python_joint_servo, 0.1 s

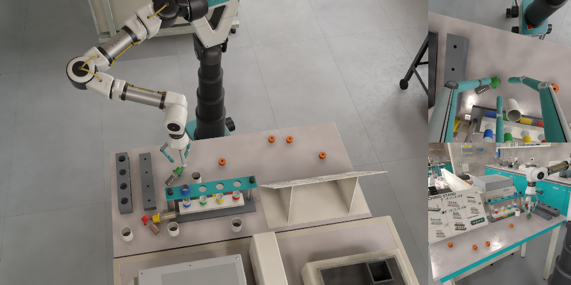R joints 58 76 -83 131 68 -77 1, 395 -334 82, 0 0 -100, 55 83 0, 48, tips 0 -30 199, 26 15 199, -26 15 199. Torso joints 491. Base. Camera 1296 -630 1624, -50 25 -83, 44 90 1
arm.servo_j([1.009, 1.321, -1.451, 2.289, 1.180, -1.350, 0.020])
arm.gripper.move(0.048)
arm.move_thumb(0.000, -0.030, 0.199)
arm.move_index(0.026, 0.015, 0.199)
arm.move_middle(-0.026, 0.015, 0.199)
torso.move(0.491)
base.move(0.000, 0.000, 0.000)

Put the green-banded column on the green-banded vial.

arm.servo_j([0.991, 1.315, -1.463, 2.279, 1.153, -1.328, 0.024])
arm.move_index(0.026, 0.016, 0.199)
arm.move_middle(-0.027, 0.015, 0.199)
